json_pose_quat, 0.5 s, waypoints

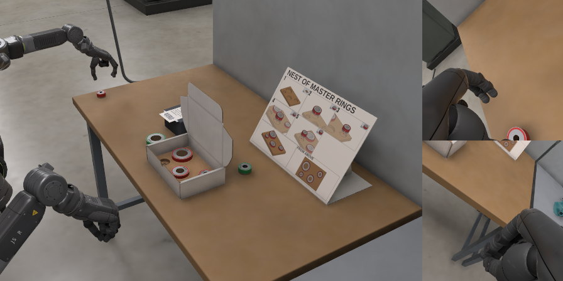R 279 -423 157, 0 0 -100, 100 0 0, 0, tips 14 41 123, 23 49 125, 5 50 126, -10 42 61, -21 40 55. L 598 564 99, -1 0 -100, -100 0 1, 62, tips 15 -8 124, 24 -85 125, 6 -85 125, -10 -41 66, -22 -39 59. Base. Camera 88 -1318 981, 40 74 -54, 88 -48 0
{"right": {"position": [0.279, -0.423, 0.157], "rotation": [0.000, -0.707, -0.708, -0.001], "gripper": 0.000, "thumb": [0.014, 0.041, 0.123], "index": [0.023, 0.049, 0.125], "middle": [0.005, 0.050, 0.126], "ring": [-0.010, 0.042, 0.061], "little": [-0.021, 0.040, 0.055]}, "left": {"position": [0.598, 0.564, 0.099], "rotation": [0.003, 0.708, -0.706, -0.005], "gripper": 0.062, "thumb": [0.015, -0.008, 0.124], "index": [0.024, -0.085, 0.125], "middle": [0.006, -0.085, 0.125], "ring": [-0.010, -0.041, 0.066], "little": [-0.022, -0.039, 0.059]}, "base": [0.000, 0.000, 0.000]}

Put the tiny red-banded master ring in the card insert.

{"right": {"position": [0.282, -0.420, 0.158], "rotation": [0.000, -0.707, -0.708, 0.001], "thumb": [0.015, 0.043, 0.122], "index": [0.023, 0.049, 0.126], "middle": [0.005, 0.048, 0.125], "little": [-0.022, 0.040, 0.054]}, "left": {"position": [0.601, 0.567, 0.095], "rotation": [0.005, 0.708, -0.706, -0.006], "gripper": 0.063, "index": [0.023, -0.086, 0.125], "ring": [-0.010, -0.041, 0.065]}, "base": [-0.005, -0.008, 0.023]}
